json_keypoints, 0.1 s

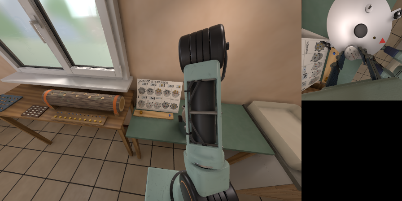R 492 -97 207, -1 0 -100, -81 -59 1, 52. Base. Camera 1 143 798, 70 7 -71, 11 -99 0
{"arm": {"points": [492.2, -96.2, 327.3, 520.7, -75.4, 207.0, 462.3, -118.0, 207.5]}, "base": [0.0, 0.0, 0.000]}

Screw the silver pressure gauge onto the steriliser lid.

{"arm": {"points": [492.3, -96.1, 327.3, 522.8, -91.0, 207.1, 460.2, -100.4, 207.4]}, "base": [0.0, -0.2, 0.000]}
